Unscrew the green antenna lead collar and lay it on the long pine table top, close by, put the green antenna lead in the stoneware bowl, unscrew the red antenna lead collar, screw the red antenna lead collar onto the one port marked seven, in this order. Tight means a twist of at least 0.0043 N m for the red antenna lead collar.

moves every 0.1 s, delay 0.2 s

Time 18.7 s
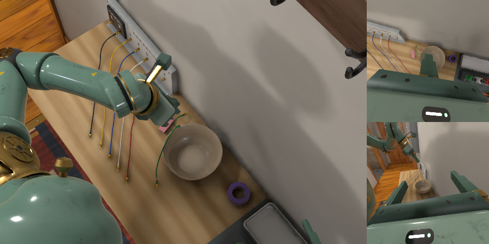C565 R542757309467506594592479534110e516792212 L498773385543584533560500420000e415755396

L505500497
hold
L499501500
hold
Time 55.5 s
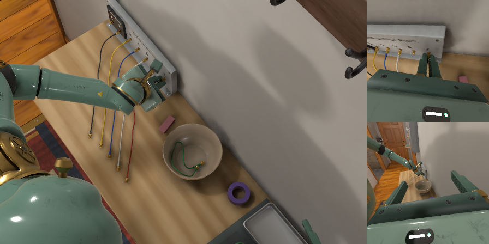C565 R542757309467506594592479534110e516791212 L484829431536572559556534424007e400757392

L500501500
L499500499
L498498497
L496495494
L494491491
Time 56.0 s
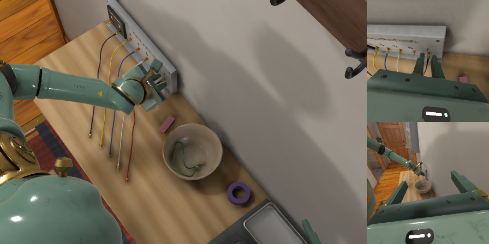C565 R542757309467506594592479534110e516791212 L483828431536572559556534424018e399756392

L492486487500500500513
L491483484
L489481483500500500523
L489480482
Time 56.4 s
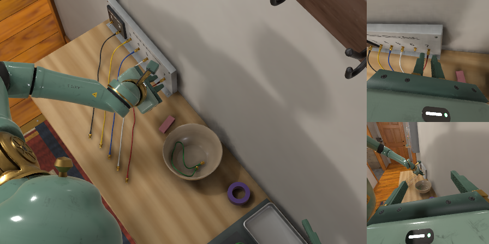C565 R542757309467506594592479534110e516791212 L481823427536572559556534424031e395752392

L491483484500500500504
L493488489
L496494493
L498498497
